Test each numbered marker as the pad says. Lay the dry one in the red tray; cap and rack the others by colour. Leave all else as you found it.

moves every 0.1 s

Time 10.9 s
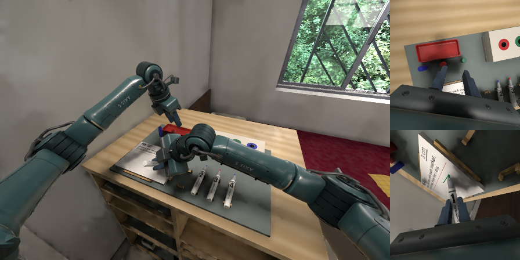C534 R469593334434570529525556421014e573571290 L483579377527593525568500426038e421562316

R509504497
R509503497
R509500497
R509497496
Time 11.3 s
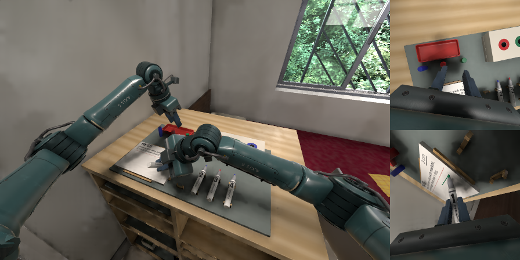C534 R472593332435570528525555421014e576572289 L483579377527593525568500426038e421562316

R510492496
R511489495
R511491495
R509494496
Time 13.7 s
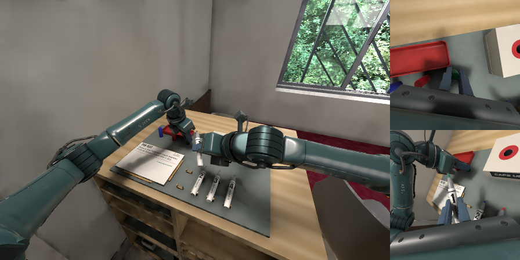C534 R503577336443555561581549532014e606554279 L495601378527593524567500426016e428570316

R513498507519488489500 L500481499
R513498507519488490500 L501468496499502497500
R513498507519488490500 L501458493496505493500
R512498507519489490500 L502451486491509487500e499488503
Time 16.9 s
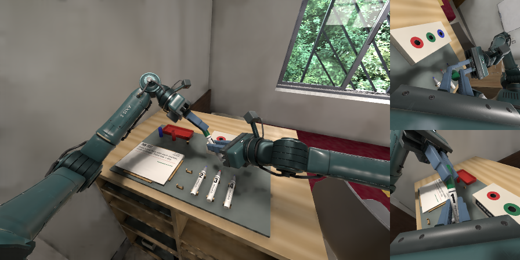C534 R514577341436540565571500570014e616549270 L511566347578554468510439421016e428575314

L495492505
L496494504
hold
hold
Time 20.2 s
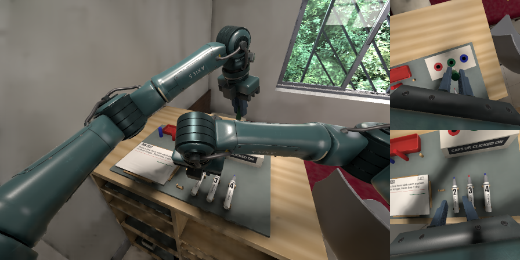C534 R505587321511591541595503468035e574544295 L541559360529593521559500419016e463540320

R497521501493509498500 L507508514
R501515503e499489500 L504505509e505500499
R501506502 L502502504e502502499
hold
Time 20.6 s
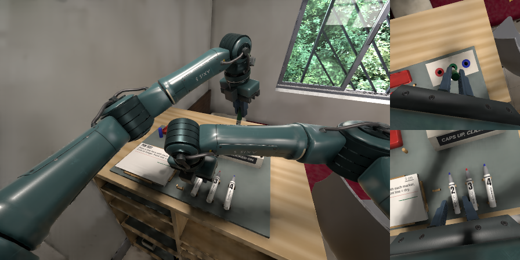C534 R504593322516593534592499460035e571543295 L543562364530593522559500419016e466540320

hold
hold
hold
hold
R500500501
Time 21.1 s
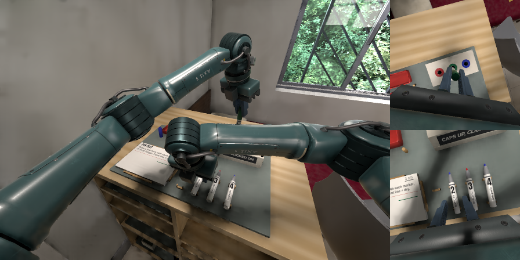C534 R504593322515593534592499461035e571543295 L543562364530593522559500419016e466540320

hold
hold
hold
L501503500
L503507500
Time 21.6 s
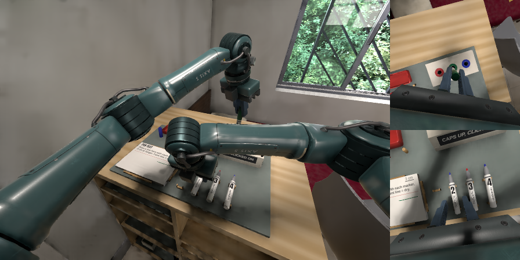C534 R504593322515593534592499461035e571543295 L543562364530593522559500419016e466541320

L503509500501500500500
L502509500
L501508500
L500507500
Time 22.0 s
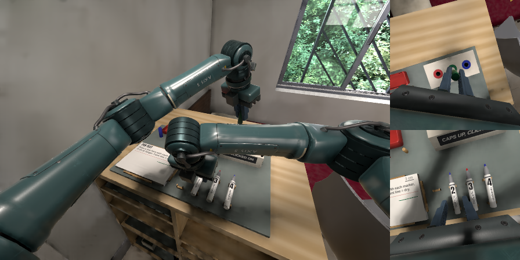C534 R504593322515593534592499461035e571543295 L544566364530593522559501419016e466543320

L500506500
L500505500
L500503500
hold
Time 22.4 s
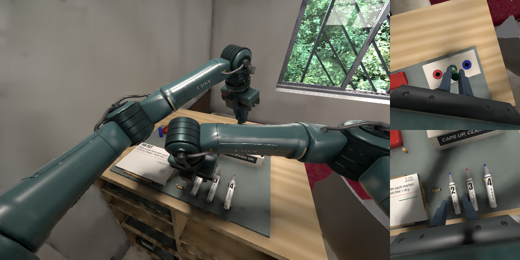C534 R504593322515593534592499461035e571543295 L544568364530593522559501419016e465544320

hold
R501508503 L500505500
R502517507500501501500 L500510500
R503521509 L500512501
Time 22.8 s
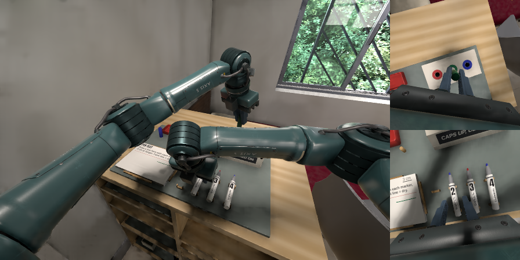C534 R504597324515593534592500460035e571545295 L544570364530593522559501419016e465545320

R503520509 L500511501
R502517507 L500510500
R502513505500500500465 L500507500500499500522
R501507503 L500503500
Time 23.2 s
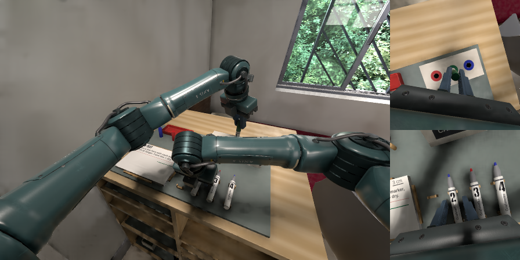C534 R506604327515593534592500460031e572548295 L544574364530593522559501419019e464548320

hold
hold
hold
hold
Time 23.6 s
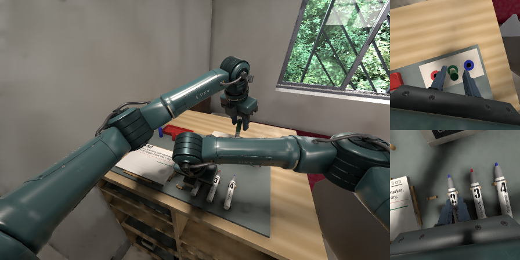C534 R506605327515593534592500460014e572549295 L544575364529593523559501420038e464548320

R500499500 L500499500
R500494500 L500491500
R499488500 L498482500
R495480501499501503500 L489474502500499500500
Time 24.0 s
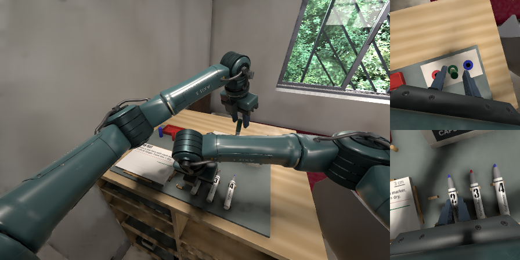C534 R505602327515593534592500460014e571547295 L544571364529593523559501419038e464546320

R489475502498503507500 L477473505500496500500
R479479503497506513500 L462482507500493500500
R469486505496509518500 L451494509500492500500
R465491506496510520500 L446502512499491500500
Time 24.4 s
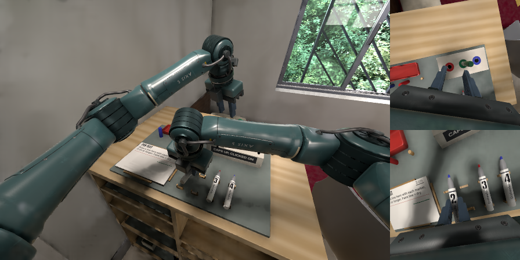C534 R497593328500596529586515452014e570547295 L528563367527593525566501425038e453543322

R465494506496509520500 L446505513499492500500
R466494507496509520500 L448509513500493500500e462514498
R465494507496510521500 L448513514500494500500
R465494507496510521500 L449516515500495500500
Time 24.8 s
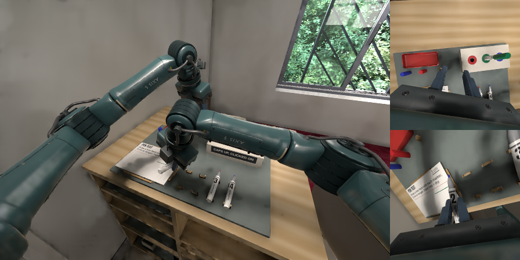C534 R481591331474593525570536438014e566553295 L504567374525593528574500433038e435549321

R466493507496509521500 L450517515500495500500
R466493506496509521500 L451518515500495500500
R466493507496510520500 L451518515500496500500
R467493507496510519500 L451518515499496501500
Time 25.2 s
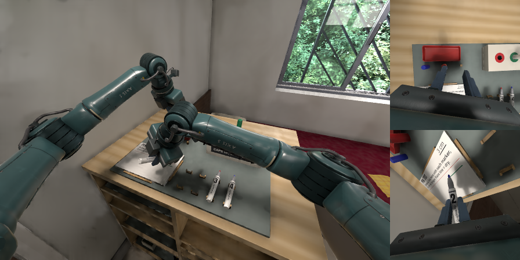C534 R466587335450583525546550426014e561560295 L482575380523593530579500439038e419554317

R470496507496508518500 L451518515500496500500
R478503505497506515500 L455520515500496500500
R486510503498504510500 L461522513500496500500
R493513502 L476521508
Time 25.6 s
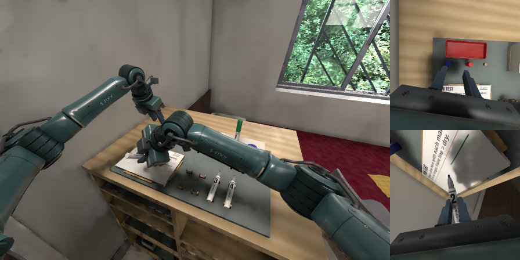C534 R455588337435571527526554420014e558568293 L462584387521593531583500444038e410557312

R497512500500501501500 L489517503
R500507499 L497510500
L500503500
R500500500
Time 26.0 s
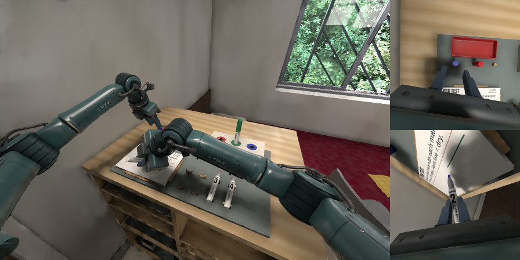C534 R455592337435571528525554420014e557570292 L459589388521593531583500444038e408559311

hold
R500500500
R502503499
R503506498501501500500
R504507498
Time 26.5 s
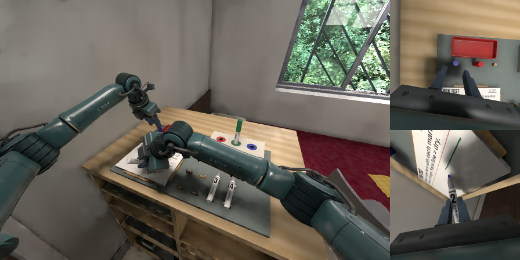C534 R455593336435571529524555420014e558571292 L459588388521593531583500444038e408559311

R505506498500500499500
R505505498
R506505498
R508505498
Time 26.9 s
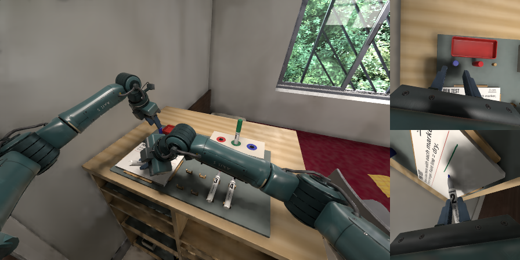C534 R457594336435570529525556421014e560572291 L459588388521593531583500444038e408559311

R509505497
R510505497
R510505497
R510505497
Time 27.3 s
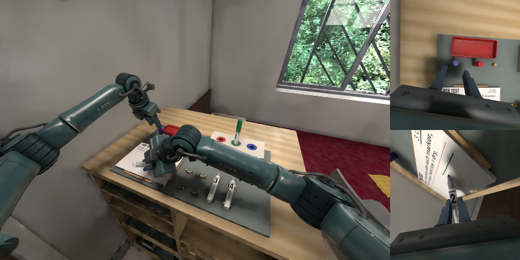C534 R461594334435570529525556421014e564573291 L459588388521593531583500444038e408559311

R509505497
R509505497
R510505497
R510505496e511500499
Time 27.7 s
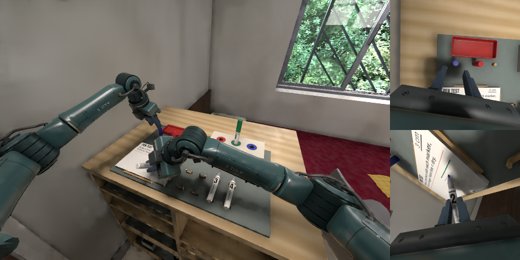C534 R464594333435570529525556421014e567573290 L459588388521593531583500444038e408559311

R509505496
R509505497
R510505497
R510505497
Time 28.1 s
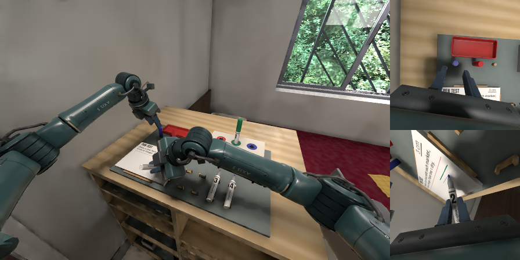C534 R467594331435570529525556421014e571573290 L459588388521593531583500444038e408559311

R509505497
R509505497
R509504497
R509501497
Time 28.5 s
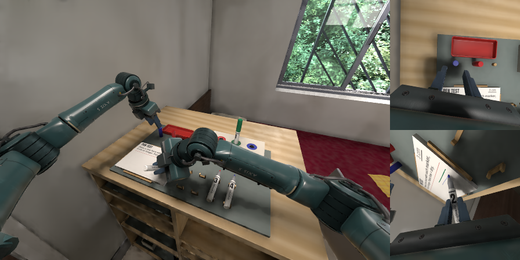C534 R470594330435570529525556421014e574573289 L459588388521593531583500444038e408559311

R509497496
R511493495
R512489495
R511491496
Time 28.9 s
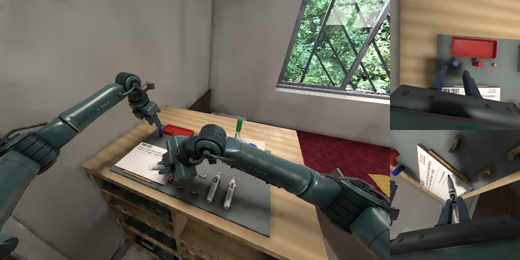C534 R475590328436571528525554420014e578572288 L459588388521593531583500444038e408559311

R509494496
hold
R501498500
hold
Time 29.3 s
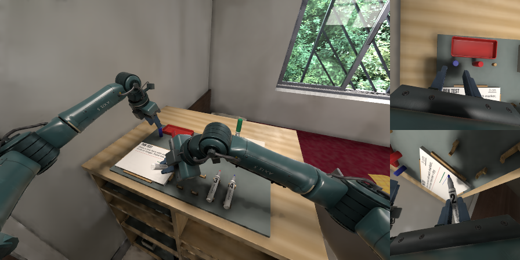C534 R477589327436571528525554420014e580572288 L459588388521593531583500444038e408559311

R500500500
hold
hold
hold
R500501500
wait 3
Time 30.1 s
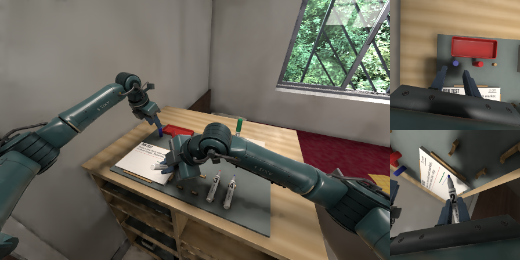C534 R477589327436571528525554420014e580572288 L459588388521593531583500444038e408559311

R505495507505500500500 L505494493498499497497
R510490515511499499500 L510486484495498493500
R515483524517498498500 L517477474493497489500
R520479532523497496500 L523470466491497485500
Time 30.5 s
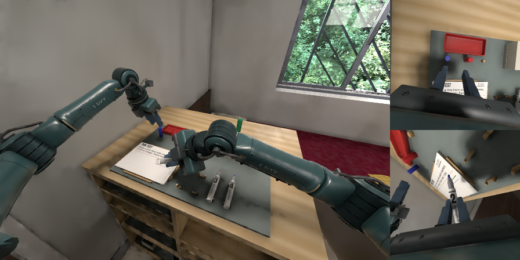C534 R481585334436567538527566430014e583570287 L464582381529592526584488447035e407558310

R524478537526497496500e518488497 L525465461489496483500
R524479538527497496500e519491495 L527464459488496482500
R524483537527497496500e518496493 L528467459487496482500
R523486535526498496500e514500493 L528472461487496481500
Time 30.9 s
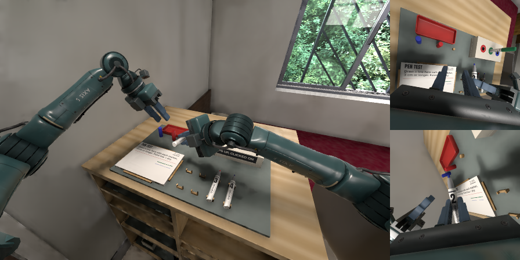C534 R491576350438551559535586463014e591566285 L476567363552585513580458457035e404558308

R518490527520498497500e511504493 L527484466488497482500
R511495518513499499500e507504495 L524497472489497483500
R506498510507500500500 L519506481491497486500
L514509488494498490500
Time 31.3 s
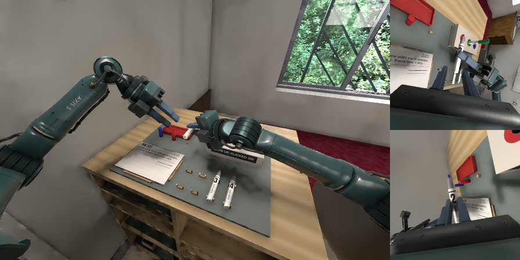C534 R497573359438539568538591483014e594567283 L486564351571571503568433470035e401564305

L508506493497499495500
L503502498499500498500
hold
hold
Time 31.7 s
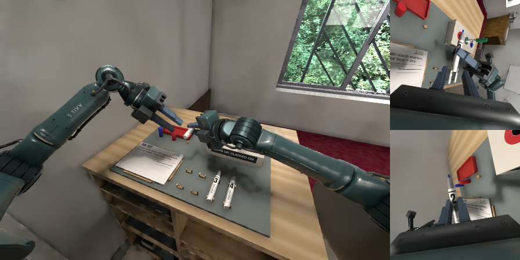C534 R497573359438539568538591483014e594567283 L488565349574567502565429472035e400566303

L507506500
L514512501
L516515501501501500500
L515514501
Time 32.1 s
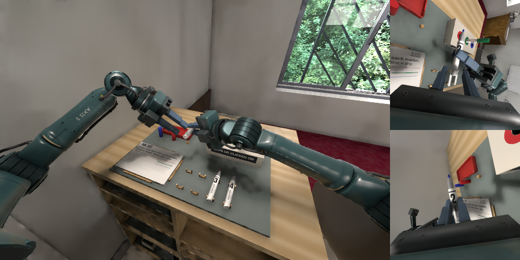C534 R497573359438539568538591483014e594567283 L493569349574567502565429471035e403568304

L514512501
L511510501500500500465
L506506500
hold
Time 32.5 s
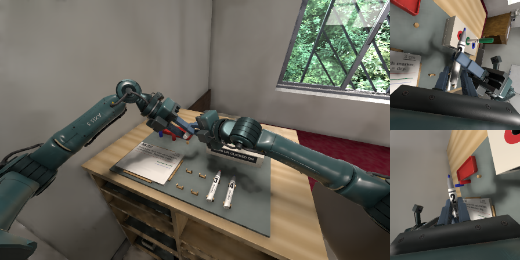C534 R497573359438539568538591483014e594567283 L498574350574567502565429471024e405570305

hold
hold
R500500500
R500500500500500499521
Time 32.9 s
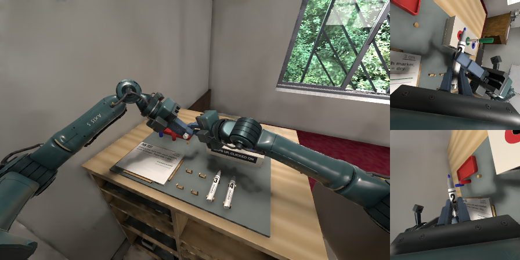C534 R497573359438538568538591483014e594567283 L498574349574567502564429471015e405570305

hold
hold
hold
hold
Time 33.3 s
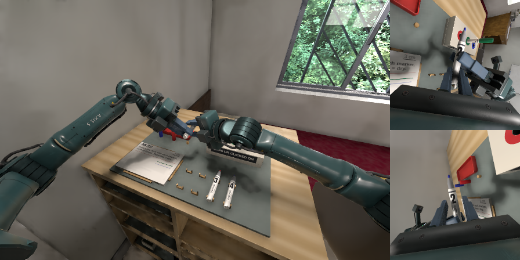C534 R497573359438539568539591483035e594567283 L497574350574567502565429471015e405570305

hold
R501499499 L500500501
R504497495 L496503507500499501500
R509495490 L491505514499496502500
R515493483499500498500 L491505521497487506500
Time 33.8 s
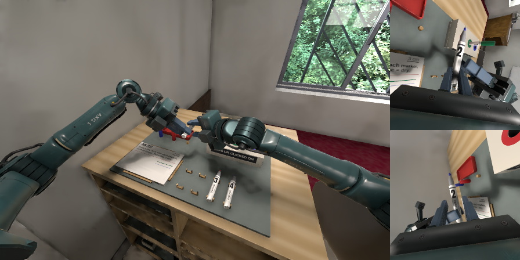C534 R499572356438539568539591483035e597567282 L496575353573568503566430473015e405570305

R519493475497500495500 L494504525496479510500
R517499470494500488500e517478495 L496504527496475512500
R513506469492499481500 L495503528495473513500
R509512471490499478500 L495503528495473513500
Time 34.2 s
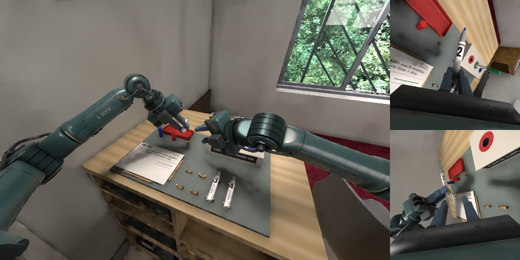C534 R506572344446554565554581477035e603559280 L493577364555581521582443505015e410564310

R507515473489500477500 L495502527495473514500
R506514474490500477500 L495502526495473514500
R506513474490499477500 L494502525495473513500
R507513475489500477500 L494502525495473513500
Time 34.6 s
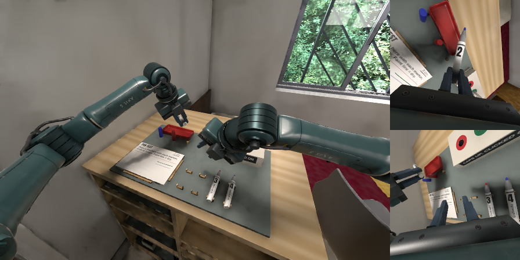C534 R509578332469578554578553467035e598548285 L491578376526591531582462543015e422557317

R507513475489500477500 L495503524495473513500
R507513474490500478500e477478511 L496508523495473513500
R507514475490500478500 L498515523495474513500
R508518480491500480500 L500523521495476512500
